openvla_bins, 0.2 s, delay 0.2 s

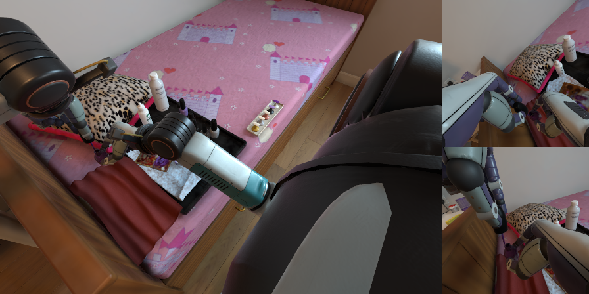R -282 20 510, -71 63 31, -41 -73 54, 4, tips 15 31 121, 16 67 123, 7 33 70, -8 29 64, -17 31 56. L -285 -37 429, 0 59 81, 75 53 -39, 15, tips 15 -29 122, 23 -60 122, 6 -59 122, -8 -29 64, -17 -31 56. Camera 616, 0 -59 -81

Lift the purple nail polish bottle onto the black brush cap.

128 128 128 128 128 128 0 128 128 128 128 128 128 128 128 128 128 128 128 128 128 128 128 128 128 128 128 128 1 128 128 128 128 128 128 128 128 128 128 128 128 128 128 128
